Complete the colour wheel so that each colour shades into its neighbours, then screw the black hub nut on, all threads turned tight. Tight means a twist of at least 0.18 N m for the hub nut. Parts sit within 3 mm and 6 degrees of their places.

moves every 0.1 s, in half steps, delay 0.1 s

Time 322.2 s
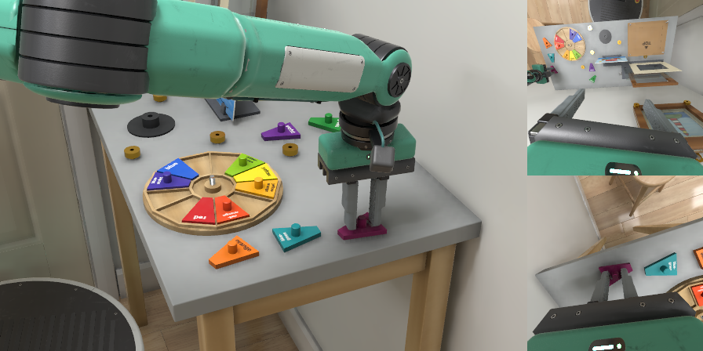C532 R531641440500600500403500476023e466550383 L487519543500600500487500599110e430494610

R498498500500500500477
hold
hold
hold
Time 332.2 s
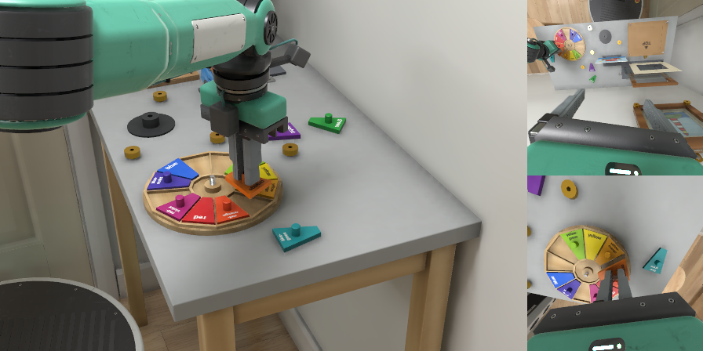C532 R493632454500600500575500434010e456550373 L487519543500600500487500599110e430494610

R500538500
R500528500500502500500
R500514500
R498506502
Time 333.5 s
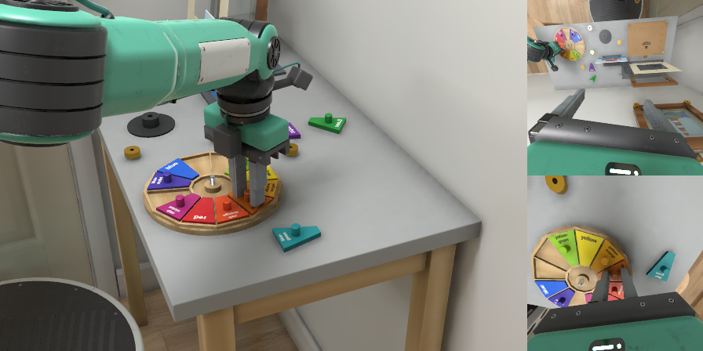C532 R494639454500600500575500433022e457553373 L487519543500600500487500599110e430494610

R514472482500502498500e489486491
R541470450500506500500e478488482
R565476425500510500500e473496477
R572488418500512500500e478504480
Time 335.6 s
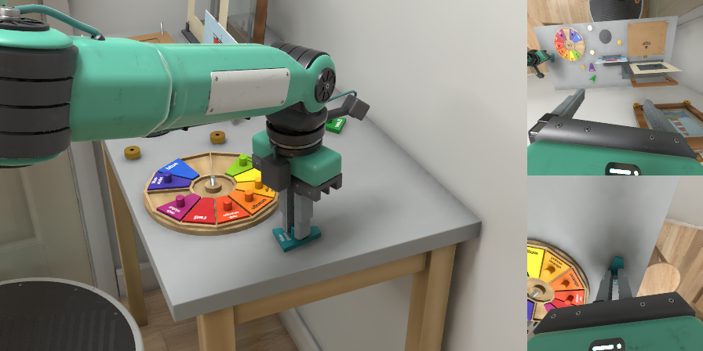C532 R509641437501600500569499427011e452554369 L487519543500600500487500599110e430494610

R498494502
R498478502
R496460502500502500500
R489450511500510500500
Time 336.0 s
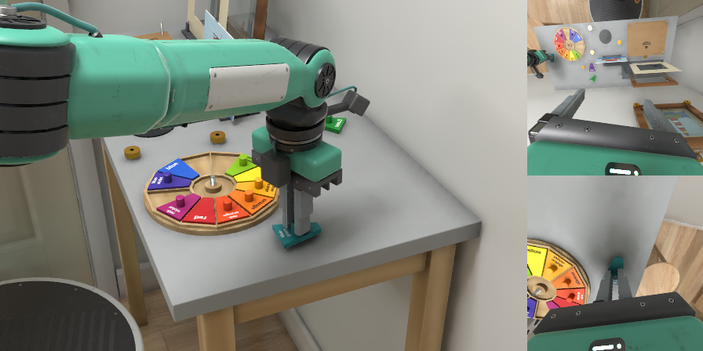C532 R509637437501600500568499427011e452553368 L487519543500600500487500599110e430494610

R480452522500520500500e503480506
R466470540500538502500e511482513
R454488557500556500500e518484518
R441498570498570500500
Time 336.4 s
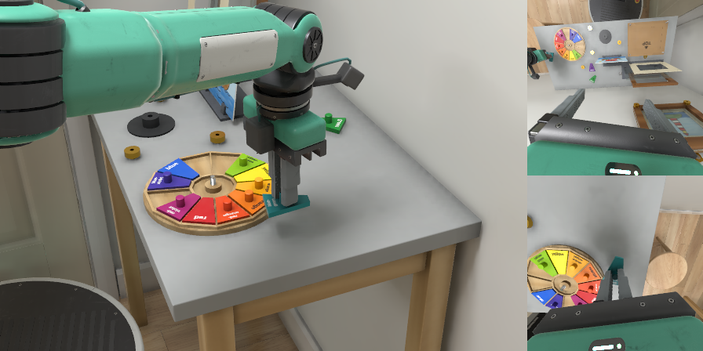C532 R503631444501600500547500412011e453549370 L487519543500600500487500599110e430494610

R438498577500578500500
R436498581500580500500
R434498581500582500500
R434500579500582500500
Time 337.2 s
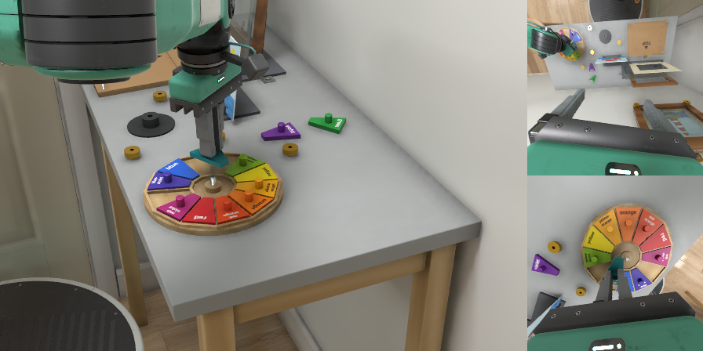C532 R477631476501600499442500418011e469546388 L487519543500600500487500599110e430494610

R475504531500532500500
R488502515502516500500
R494500505
hold
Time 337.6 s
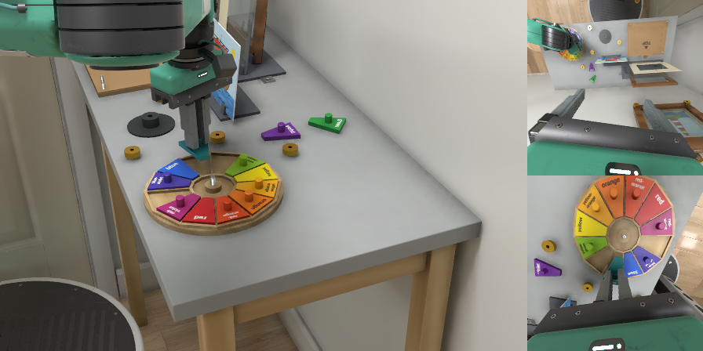C532 R474632480501600500431500428011e471547392 L487519543500600500487500599110e430494610

hold
R498498500
hold
R498508500
R502526498500502502500
R502534498
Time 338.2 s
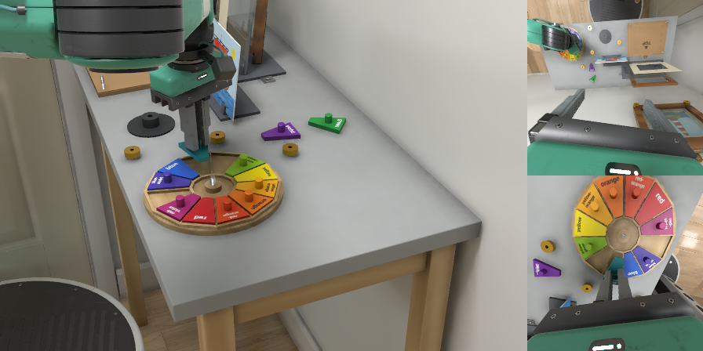C532 R474635480500600500430500428011e471548392 L487519544500600500487500599110e430494610

R500526498
R498514500e505502510
R498506500e503498506
hold
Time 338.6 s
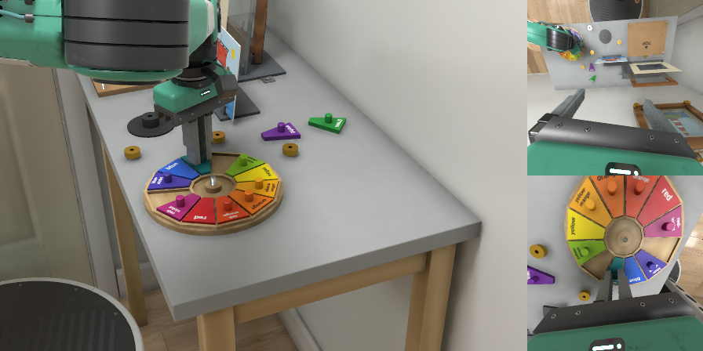C532 R474639479500600500430500429011e472550392 L487519543500600500487500599110e430494610

hold
hold
hold
hold
R498498502500500500512
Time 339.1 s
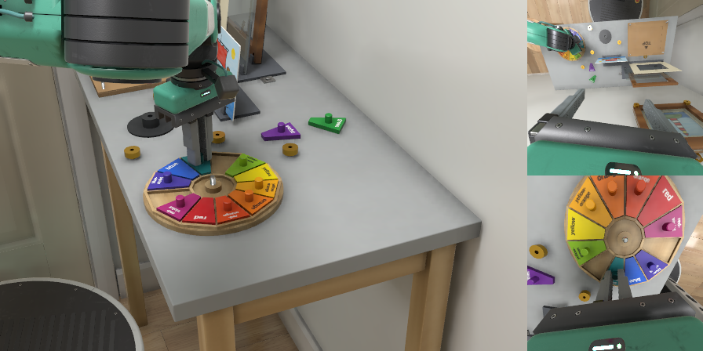C532 R475639479500600500430500429011e472550392 L487519543500600500487500599110e430494610

hold
hold
hold
R498494500
R498484500
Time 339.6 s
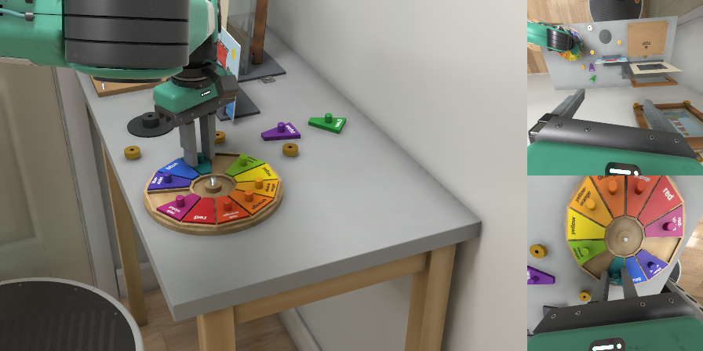C532 R475639479500600500430500429023e472550392 L487519543500600500487500599110e430494610

R505474506500502500500
R514470515500508500500
R533478531500516498500
R553488547500524498500
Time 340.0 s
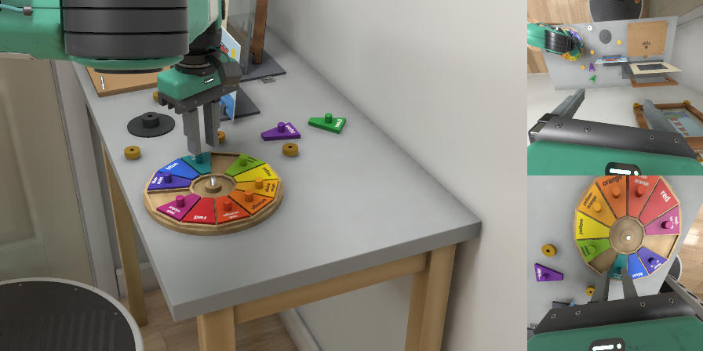C532 R478634482500600500426500433023e473547395 L487519543500600500487500599110e430494610

R571496561500532500500
R582498572500540500500e538504580
R584498574500540500500e534500579
R579496568500536498500
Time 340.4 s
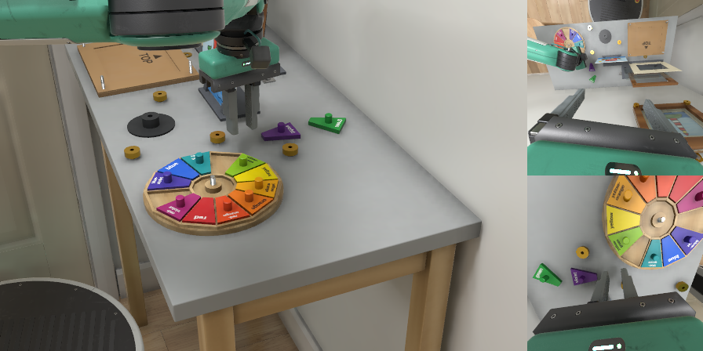C532 R495634497500600500411499454023e480548410 L487519544500600500487500599110e430494610

R562498554500530498500
R542500538502522498500
R524500520502512498500
R509498507
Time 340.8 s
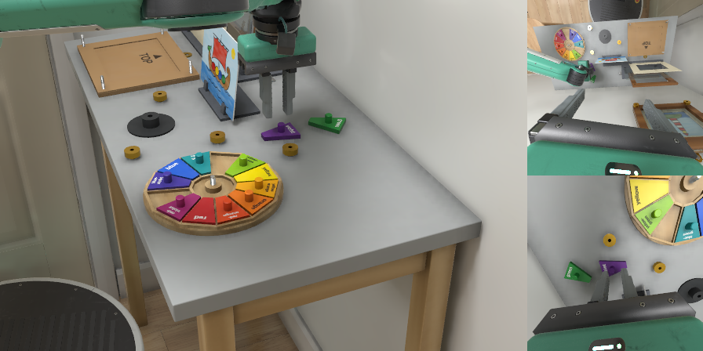C532 R505634505500600500405500470023e483549419 L487519544500600500487500599110e430494610

R500498502
hold
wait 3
R500498498
hold
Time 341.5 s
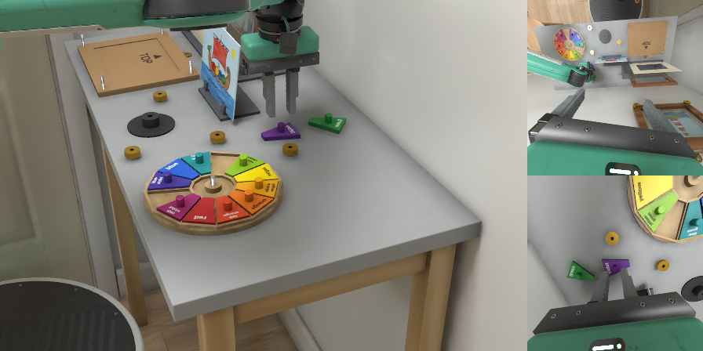C532 R505634505501600500405500470023e483549419 L487519544500600500487500599110e430494610

R498498498
hold
hold
R498522500
R498544500
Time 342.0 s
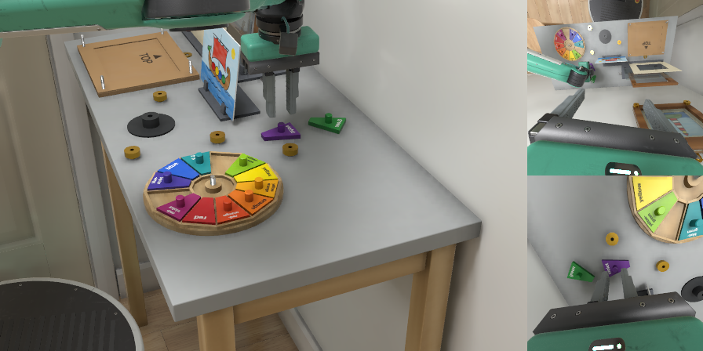C532 R505634505501600500405501470023e484550419 L487519544500600500487500599110e430494610

R498542498
R500522498
R500506500500500500500
hold
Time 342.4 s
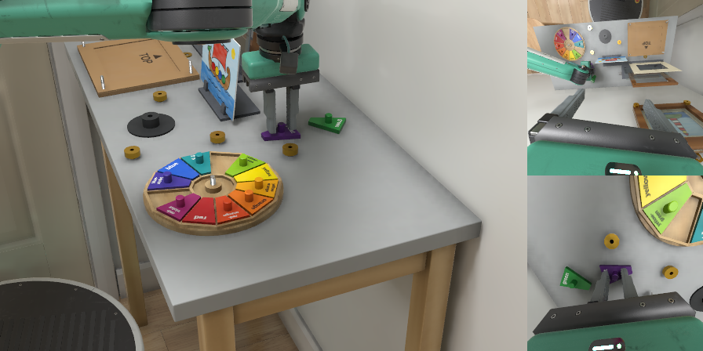C532 R505641505500600500405500470023e484553420 L487519544500600500487500599110e430494610

hold
hold
R498498498500500500477
hold
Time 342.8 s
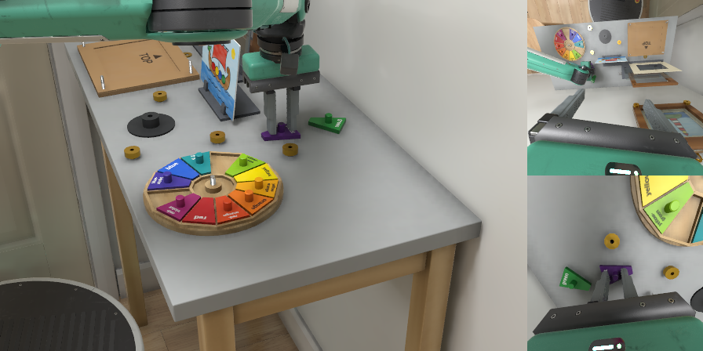C532 R505642505500600500405500469011e484553420 L487519544500600500487500599110e430494610

hold
hold
R498486500
R498468500
R496454496500494500500
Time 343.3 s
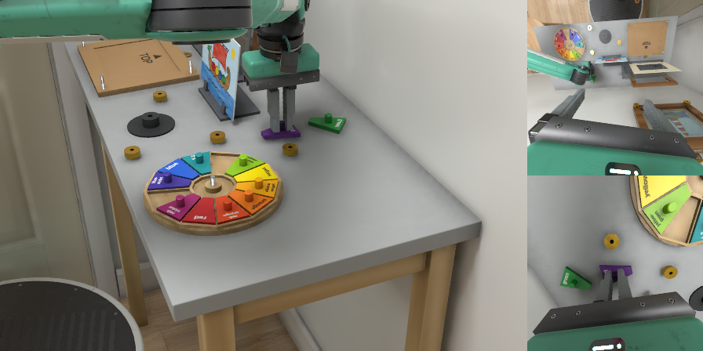C532 R505639505500600500405500470010e484552419 L487519544500600500487500599110e430494610

R489450491500484500500
R480460482500464500500
R473478471500444500500e489488469
R466494461500426500500e486494459
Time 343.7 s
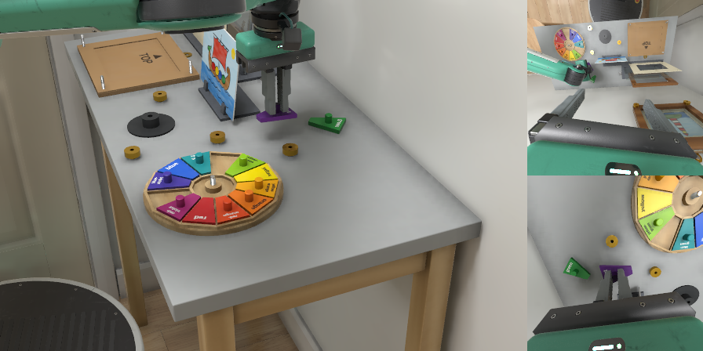C532 R502631501500600500415500447011e482548414 L487519544500600500487500599110e430494610

R461500454500414500500
R457500452500408500500
R457498452500406500500
R457498452498406500500e479500454
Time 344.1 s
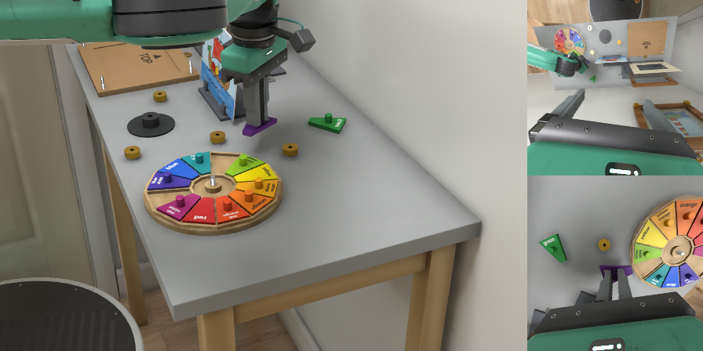C532 R494631492501600500464501407011e478548403 L487519543500600500487500599110e430494610

R457500452498406502500e477496452
R457500452498406500500
R457500450500406500500
R455498450500406500500
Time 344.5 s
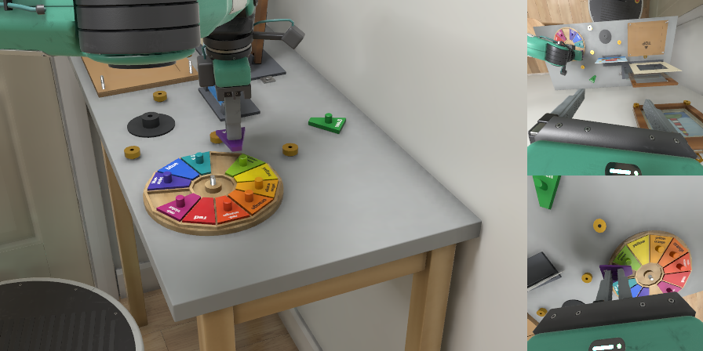C532 R485631481501600500531500405011e472548393 L487519544500600500487500599110e430494610

R457500452500406502500e469500453
R457500452498406502500e469498457
R457498452498406500500e465498453
R455498452500406500500e461504452
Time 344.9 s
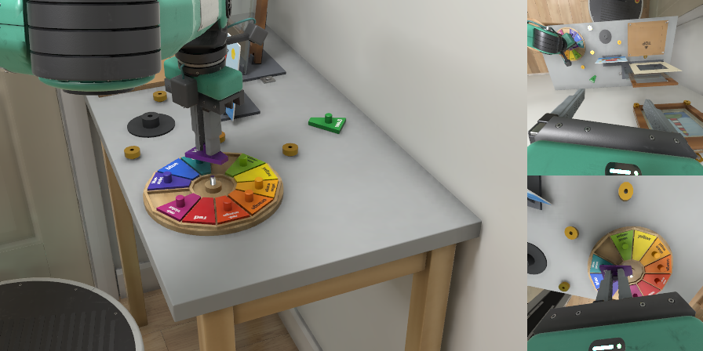C532 R476631471500600500584500446011e465548383 L487519543500600500487500599110e430494610

R457498452500406500500e459506452
R459500454500410500500e459506458
R461502458498418500500
R468504467498432500500
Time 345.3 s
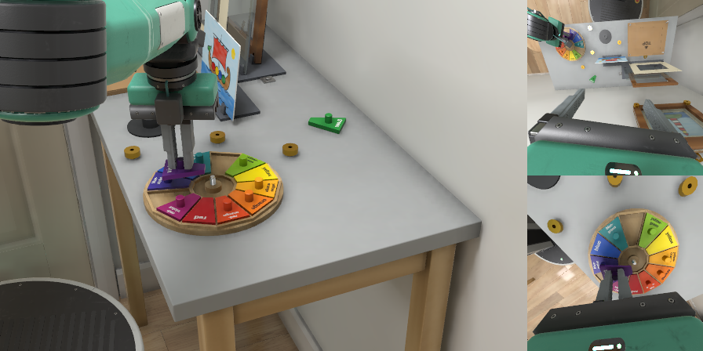C532 R468631461501600500600499508011e456550373 L487519543500600500487500599110e430494610

R478504478500452502500
R487502489500472502500
R494500497
hold
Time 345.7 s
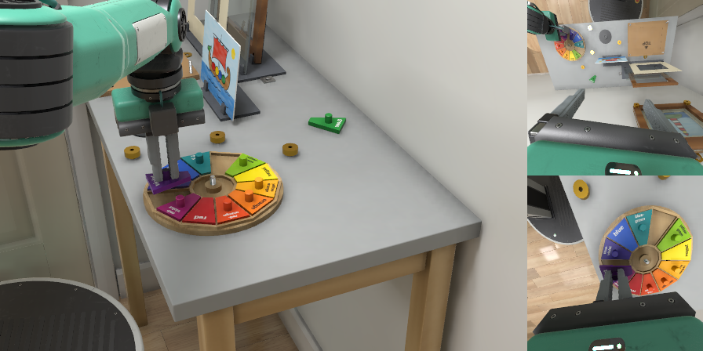C532 R465632458500600500595500531011e453551369 L487519543500600500487500599110e430494610

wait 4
R498498502
hold
hold
hold
R496518502
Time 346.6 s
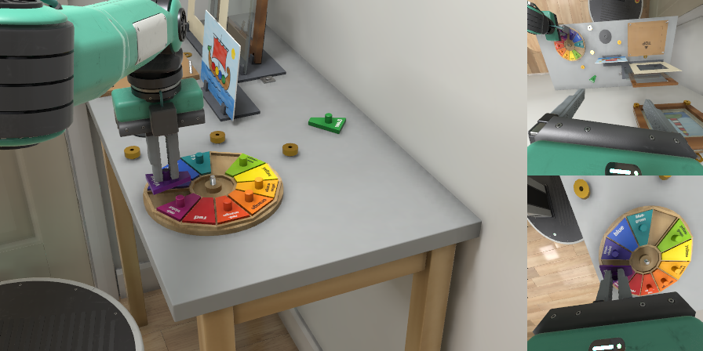C532 R465632458500600500595500531011e453551369 L487519543500600500487500599110e430494610

R496534504500500498500
R498532502
R498518502
R498510500e504498504
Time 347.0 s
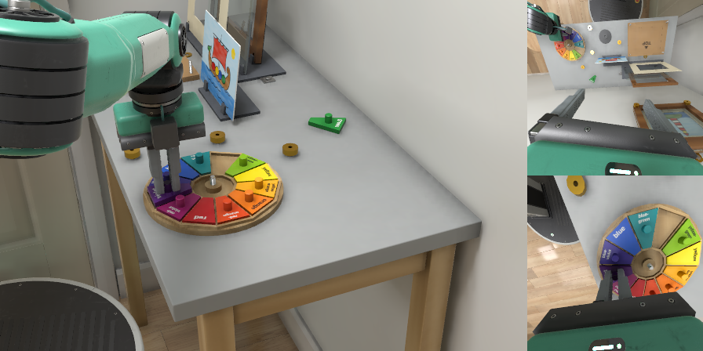C532 R465638458500600500595500531011e454554370 L487519543500600500487500599110e430494610

hold
R498500502
hold
hold
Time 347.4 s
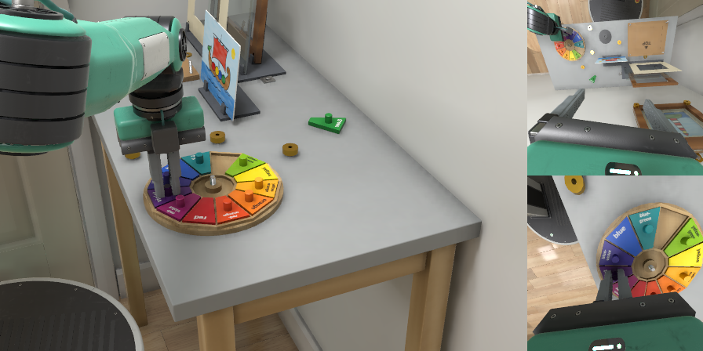C532 R465639458500600500595500531011e455553371 L487519543500600500487500599110e430494610

hold
R498500500500500500512
hold
hold
hold
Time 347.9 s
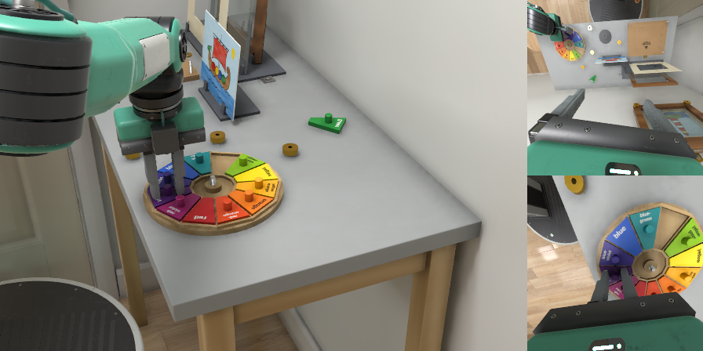C532 R465639458500600500595500531023e455553371 L487519543500600500487500599110e430494610

R498492502
R498480502
R503472508
R514468517
R534476533500498500500
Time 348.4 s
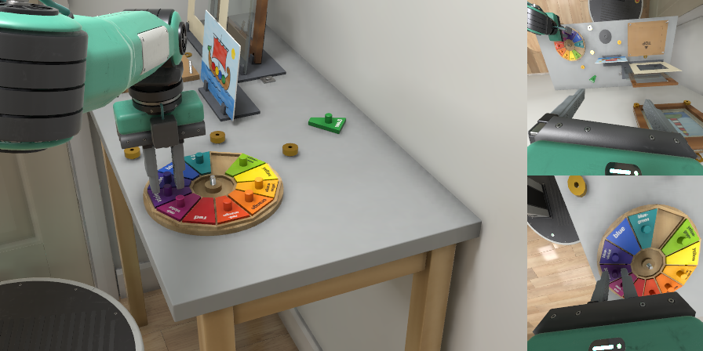C532 R466635460500600500595500531023e455551372 L487519543500600500487500599110e430494610

R555486551500496500500
R571496567500494500500e564488574
R582498578500494500500e567488582
R589496583500494500500e566494590
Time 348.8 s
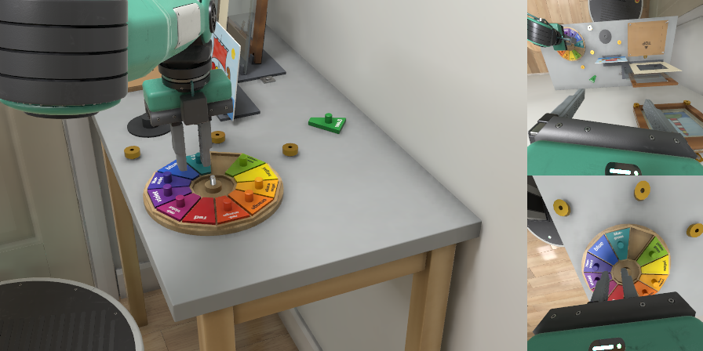C532 R478633470500600500594500534023e467548385 L487519543500600500487500599110e430494610

R589496583500494500500e557498587
R589496583502494498500
R589498581502494498500
R591496583500494498500
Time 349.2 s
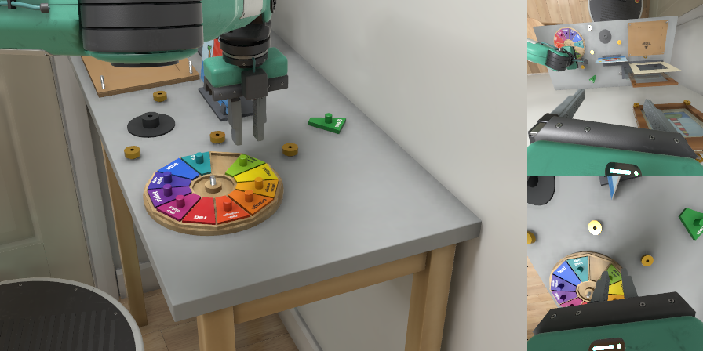C532 R497633488500600500593500538023e478549404 L487519544500600500487500599110e430494610

R591498583500494498500
R587498580
R580498570502496498500e525512586
R564500556502496500500
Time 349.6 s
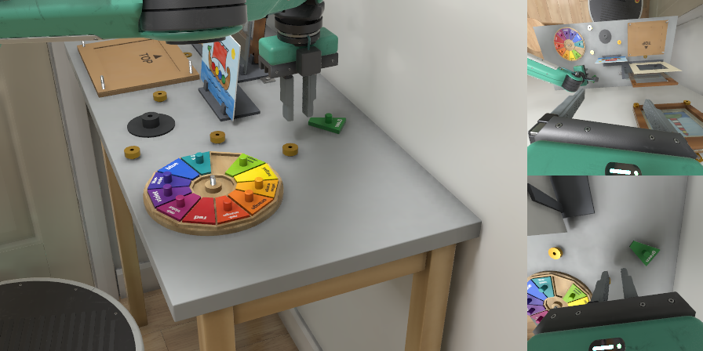C532 R518633507500600500591500541023e485552423 L487519544500600500487500599110e430494610

R544500540500496498500
R524502522
hold
hold
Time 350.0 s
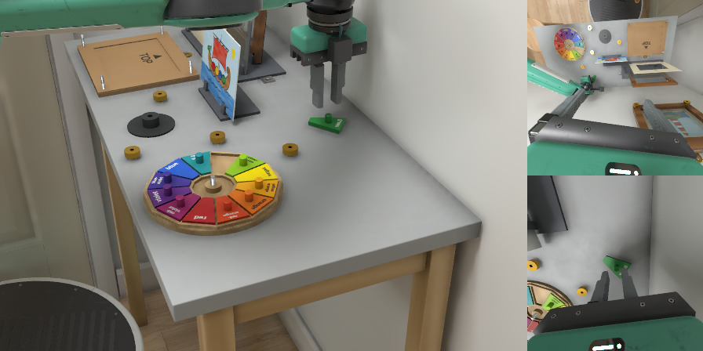C532 R525634513500600499590500543023e486553431 L487519544500600500487500599110e430494610

R498498498
hold
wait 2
R498498498
hold
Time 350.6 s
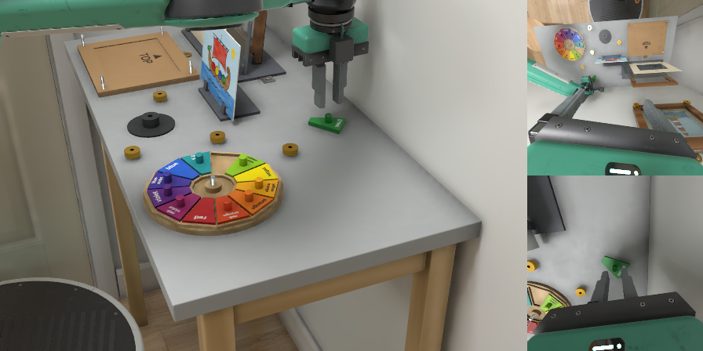C532 R525634512500600500590500543023e486553431 L487519544500600500487500599110e430494610

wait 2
R498522498
R498544500
R498542500
R500520500502500500500
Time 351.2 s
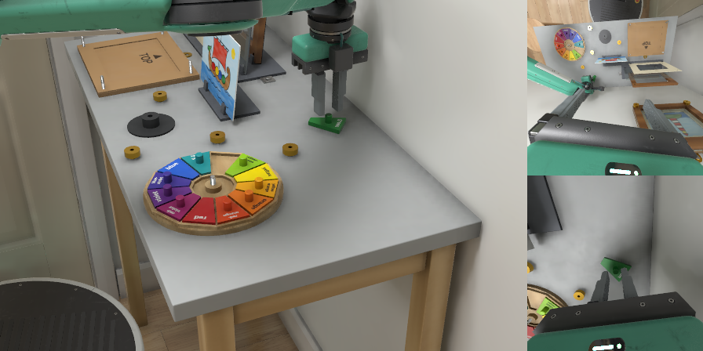C532 R525640512500600500590500543023e487557431 L487519544500600500487500599110e430494610

hold
R498500500
R498498500
hold
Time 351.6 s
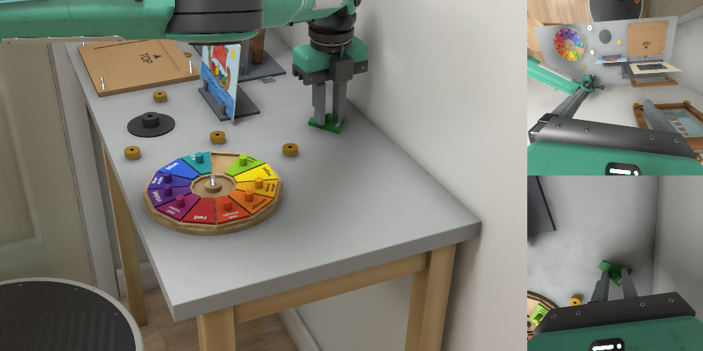C532 R525642512500600500590500543023e487558431 L487519544500600500487500599110e430494610

R498498498500500500477
hold
R498498500
hold
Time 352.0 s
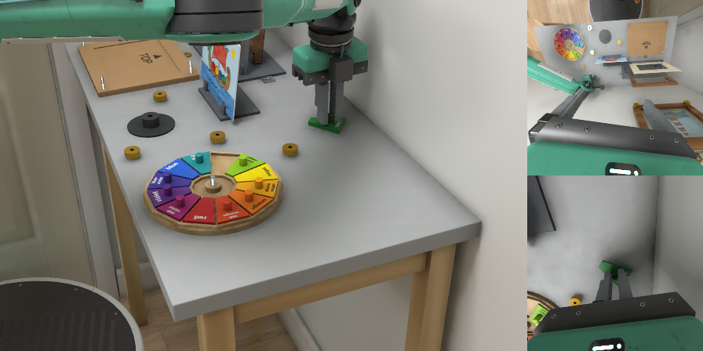C532 R525642512500600500590500543011e487558431 L487519544500600500487500599110e430494610

R498494500
R498476500
R498458498500498500500
R489446491500488500500
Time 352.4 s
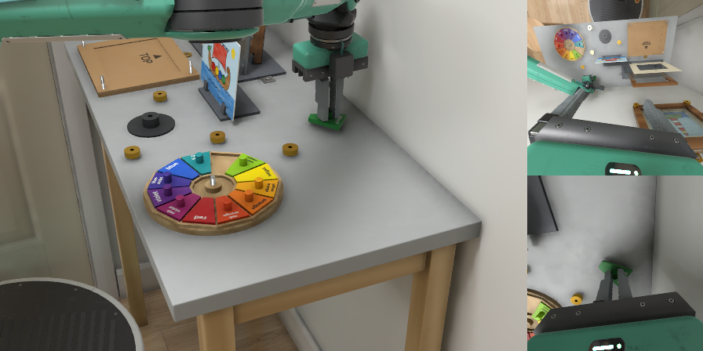C532 R525637512500600501590500543011e487556430 L487519544500600500487500599110e430494610

R476450482500476500500
R459468470500456500500
R444488460498436500500
R432498449498420500500e484492439
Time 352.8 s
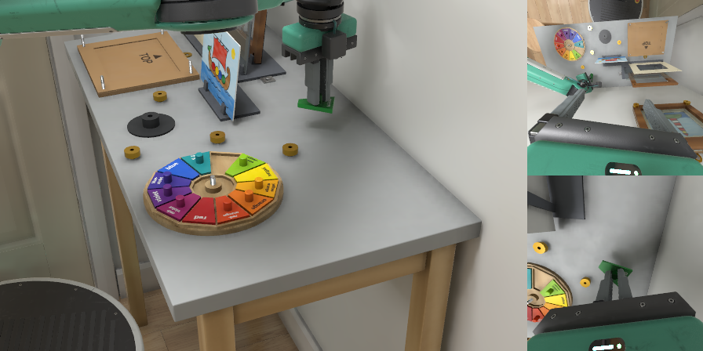C532 R517631507500600500573500569011e485552422 L487519544500600500487500599110e430494610

R426500443500410500500e479490432
R422500442500408500500
R420500442498408500500
R422498442498408502500
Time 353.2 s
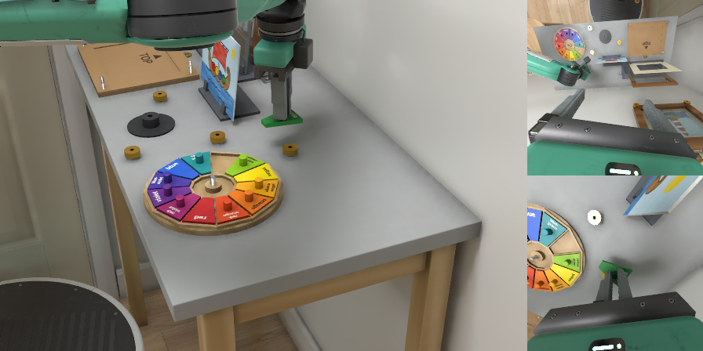C532 R501631495501600500516499599011e480550407 L487519543500600500487500599110e430494610

R424500444498408502500
R428502447498414500500e472498445
R435504452500424500500e473496453
R452502467500444502500
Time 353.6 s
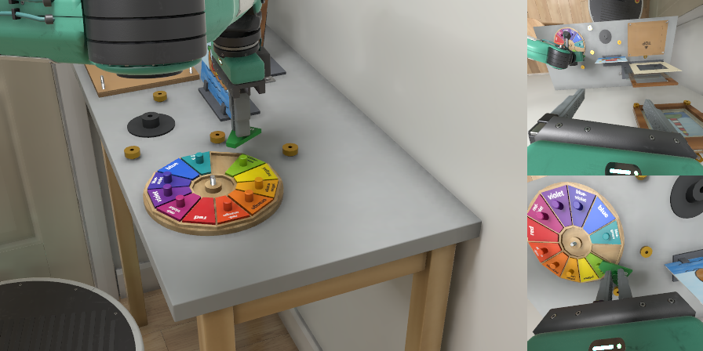C532 R485631483501600501450500587011e473550394 L487519543500600500487500599110e430494610

R470504479498464502500
R485502489498482500500
R494500497
hold
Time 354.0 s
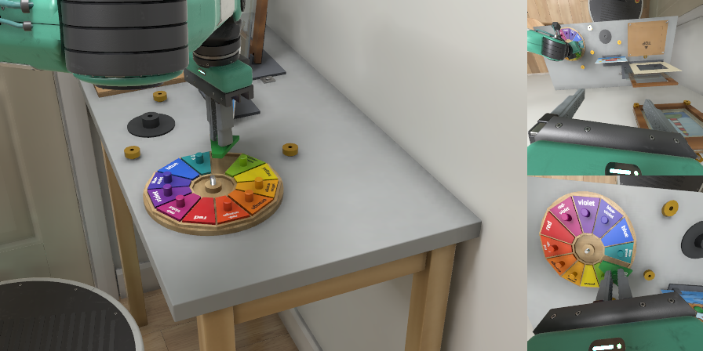C532 R483632480500600500441500580011e472550391 L487519544500600500487500599110e430494610

hold
R498520500
R498540500500502500500
R500538500
R500520500
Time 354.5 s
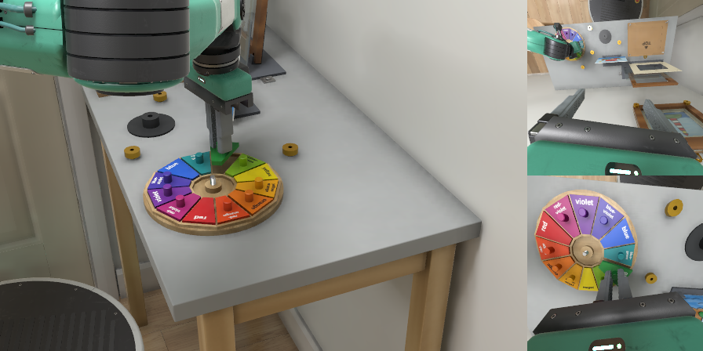C532 R483637480500600500441500581011e473554392 L487519543500600500487500599110e430494610

R498508500
R498504500
hold
hold
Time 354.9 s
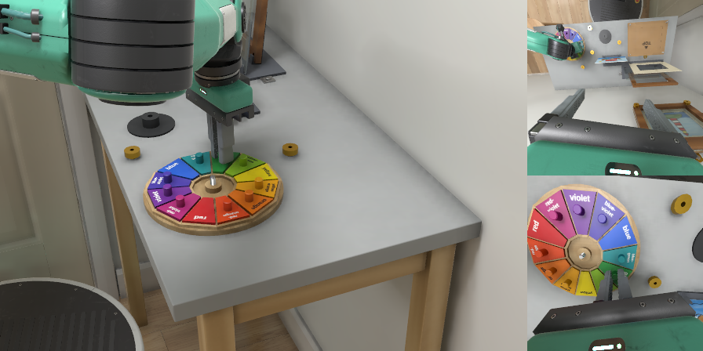C532 R483639480500600500441500581011e473555392 L487519543500600500487500599110e430494610

R498498502500500500512
hold
hold
hold
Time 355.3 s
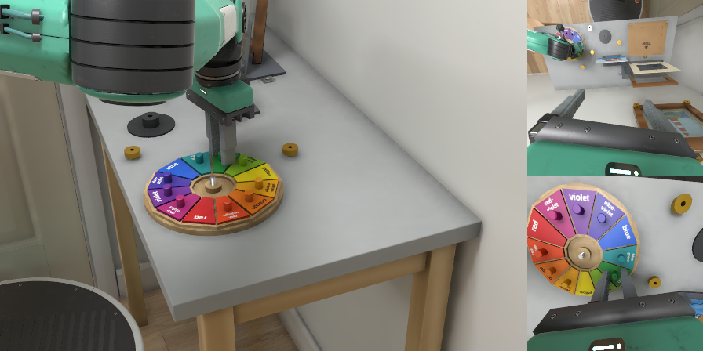C532 R483639481500600500441500581023e473555392 L487519543500600500487500599110e430494610

hold
R498488500
R496476500
R489470509500498500500
R478472522
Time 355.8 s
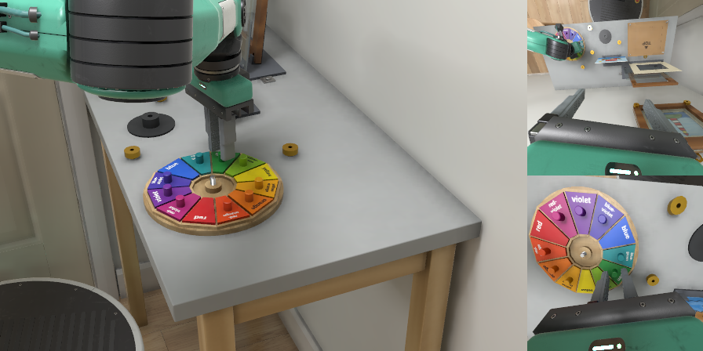C532 R482635481500600500441500581023e473553392 L487519543500600500487500599110e430494610

R462482540500496500500
R448494558500494500500e530490557
R437500569500492500500
R429498576500492500500
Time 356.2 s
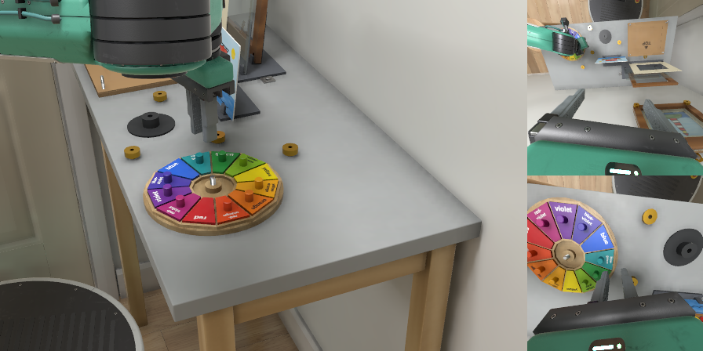C532 R473633492500600500438500578023e478551403 L487519543500600500487500599110e430494610

R426498578500492500500
R428500578500492500500
R433502573500492500500
R440504564500492500500
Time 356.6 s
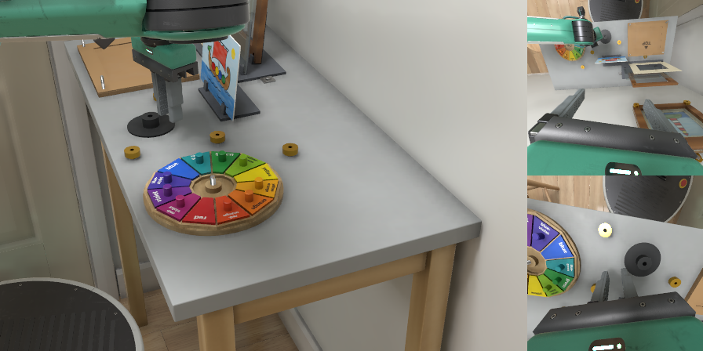C532 R456634510500600500433500574023e485552423 L487519544500600500487500599110e430494610

R455504549
R471504531500496500500
R485502514e504498518
hold
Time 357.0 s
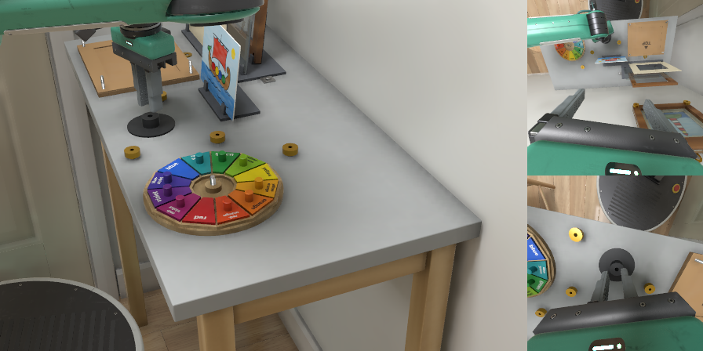C532 R451635515500600500431500572023e487553434 L487519544500600500487500599110e430494610

hold
R498522498502500500521
R496542500
R496538500
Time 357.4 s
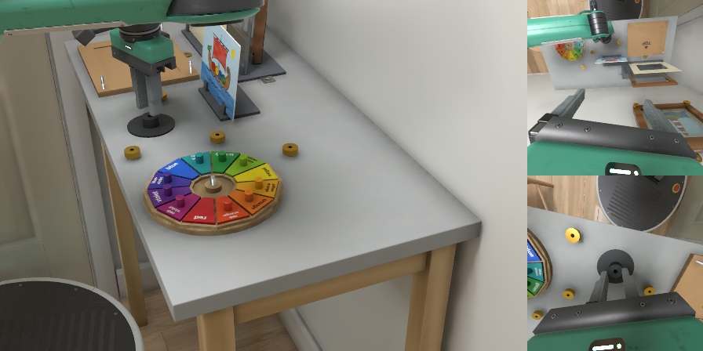C532 R451640515500600500431500572044e487556434 L487519544500600500487500599110e430494610

R498520500
hold
R498500498
hold
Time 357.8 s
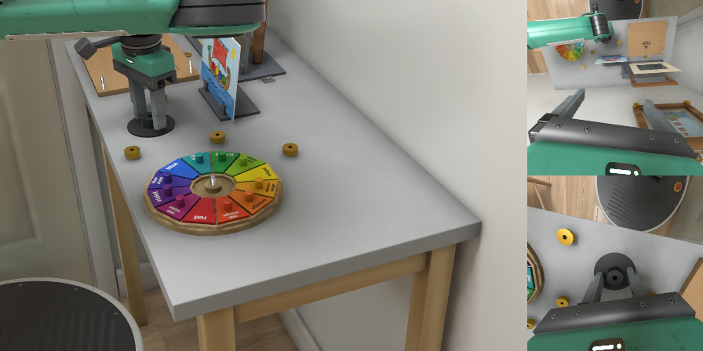C532 R451642515500600500431500572044e487557435 L487519544500600500487500599110e430494610

hold
R498498500500500500460
R498498500500500500460
R498500500500500500460
R498500500500500500490
